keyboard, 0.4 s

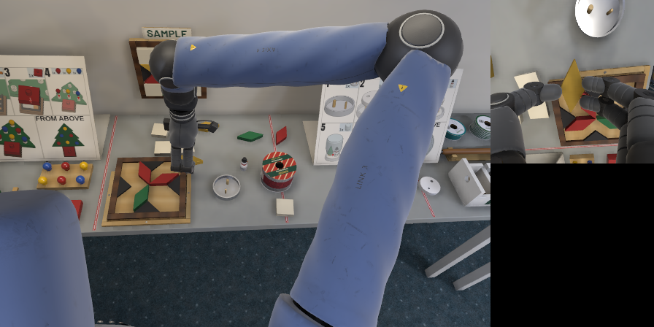R -106 782 584, 1 100 1, -8 1 -100, 26, tips 0 -26 159, 15 22 160, -15 22 160. Base. Camera 859, 6 80 59, 100 -7 0

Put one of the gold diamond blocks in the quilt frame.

> a48 f12 s54 e10 x15
